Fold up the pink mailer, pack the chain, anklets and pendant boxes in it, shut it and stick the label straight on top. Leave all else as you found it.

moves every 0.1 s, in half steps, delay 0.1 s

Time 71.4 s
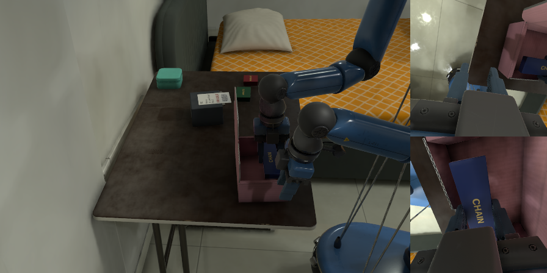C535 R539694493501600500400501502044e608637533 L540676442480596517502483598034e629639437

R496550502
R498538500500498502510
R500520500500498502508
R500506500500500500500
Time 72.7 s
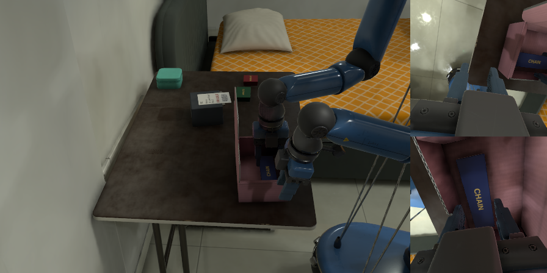C535 R538693494500600500400500503052e608637533 L540676442480596517502483598034e629639437

R498442576496528502500
R492474608496542504500
R492492624496548506500
R492496626496548506500
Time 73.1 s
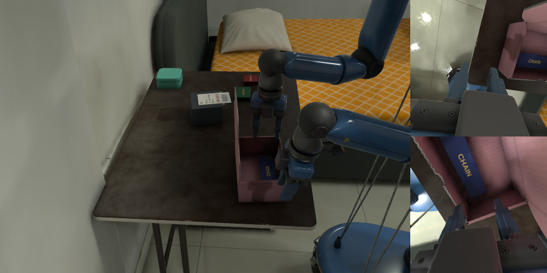C535 R538682513496600497404497528052e613639538 L540676442480596518502483598034e629639437

R490496626496548506500
R488496626494548506500
R490498624494550506500
R490500626496550506540
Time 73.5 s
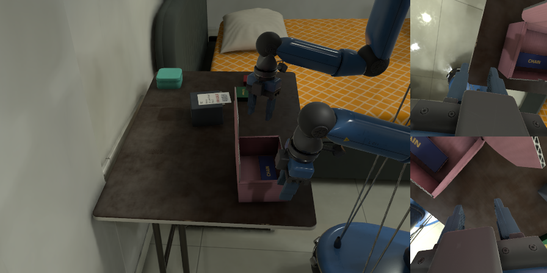C535 R535681540490599494421495561052e619640544 L540676442479596518502483598034e629639437

R490504626496548506540
R488506626496548506540
R488510628496550506540
R490512628496550508540
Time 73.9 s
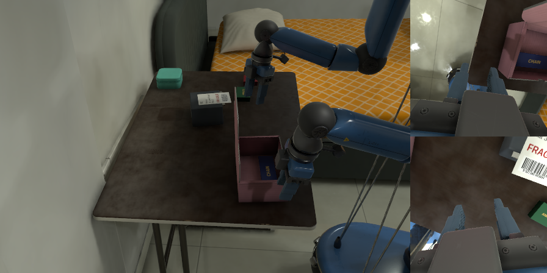C535 R533682568484599495448496586054e618640547 L540676442480596518502483598034e629639437

R490512626498548508533
R488510626498548506500
R490510624496548506500
R492510618496546506500
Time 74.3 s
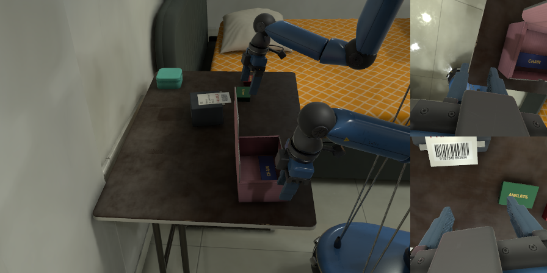C535 R531685595477597499483497598094e613639554 L540676442480596518502483598034e629639437

R494510596496536504500
R494506568498526504500
R496502536500514502500
R500498512
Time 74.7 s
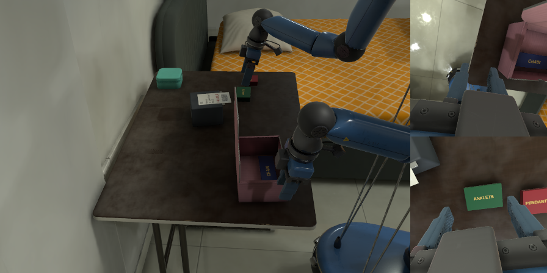C535 R529687614474597502507500600094e607636562 L540676442480596517502483598034e629639437

hold
hold
R496538504500502500500
R494572508500504500500
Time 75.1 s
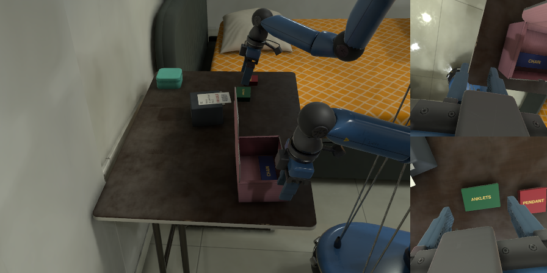C535 R529687615474597502508500600094e606636563 L540676442480596517502483598034e629639437

R496568506500504500500
R498550504500502500496
R500542500
R500534500
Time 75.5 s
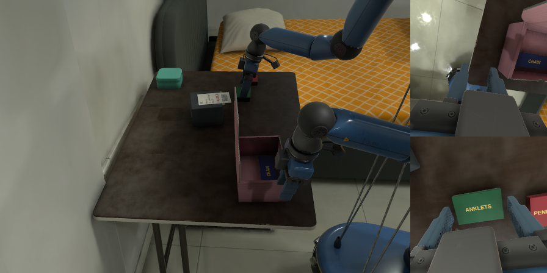C535 R528702616475597502510500599094e605635564 L540676442480596517502483598034e629639437

R500520500
hold
R502500498500500500496
hold
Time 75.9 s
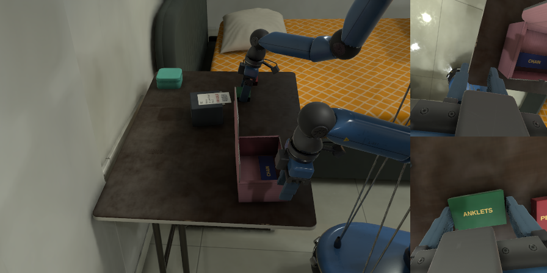C535 R528705616475597502510500599086e604635565 L540676442480596517502483598034e629639437

R500498500500500500496
hold
hold
R500500500500500500496
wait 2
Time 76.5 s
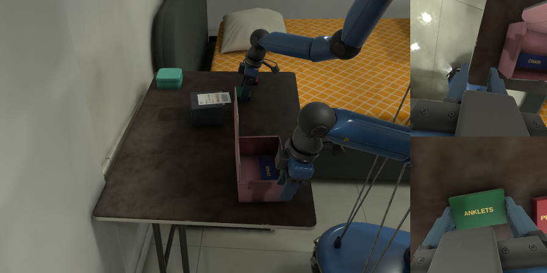C535 R528705616475597502510500599083e604635564 L540676442480596517502483598034e629639437

R500442498
R502390490
R506388458
R510412424500498500500
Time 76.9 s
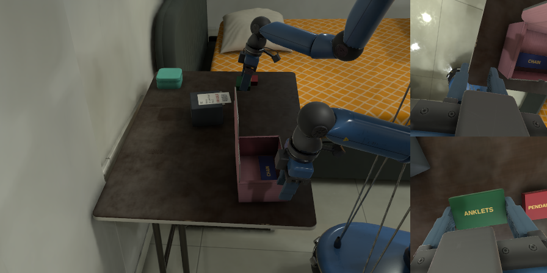C535 R529690614474597503510500599083e606636563 L540676442480596517502483598034e629639437

R512448394
R514480376500498500500
R516496368
R516498368498496500500
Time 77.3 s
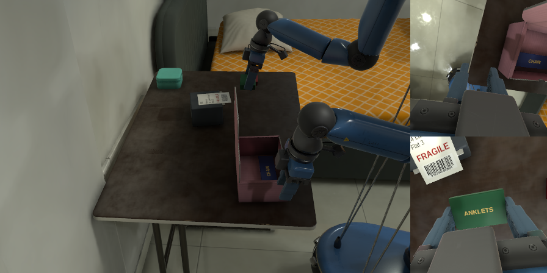C535 R531681590474597503509499600083e614639553 L540676442480596517502483598034e629639437

R516498370
R516498368
R512498368498496500500
R506498368
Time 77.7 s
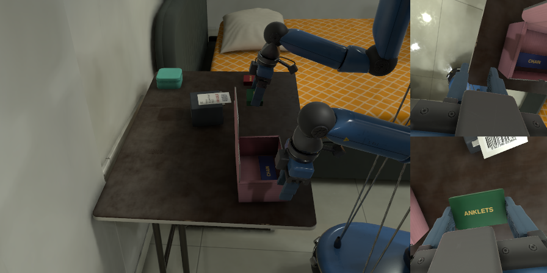C535 R535681561474597503508499600083e626640545 L540676442480596517502483598034e629639437

R496500368
R488502368498498500500
R482504368498496500500
R480504368
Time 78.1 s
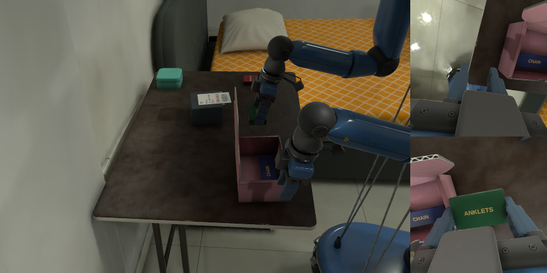C535 R533681532475597502506499600083e626641544 L540676442480596517502483598034e629639437

R478504370498496500500
R478504370
R478502370
R480502376500496500500
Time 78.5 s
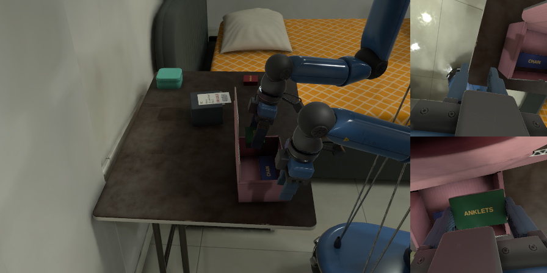C535 R528682504475597501504499600083e616639539 L540676442480596517502483598034e629639437

R484502398
R488500428
R494498462
R500498488
